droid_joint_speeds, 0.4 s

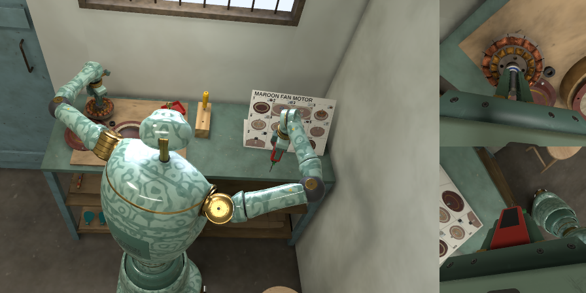R joints 132 54 -110 101 -108 115 -100, 479 -298 297, 1 0 -100, -96 -28 -1, 42. L joints 51 82 -47 74 117 -101 6, 414 625 98, 1 0 -100, -26 -96 0, 14. Torso joints 294. Base. Camera -551 -440 1547, 58 23 -79, 49 -86 11

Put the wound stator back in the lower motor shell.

[0.00, 0.01, 0.00, 0.00, 0.00, 0.00, 0.00, 0.71, 0.15, 0.24, 0.08, 0.52, 0.30, -0.37, 0.52, 1.00, 0.001, 0.000, 0.000, 0.000]
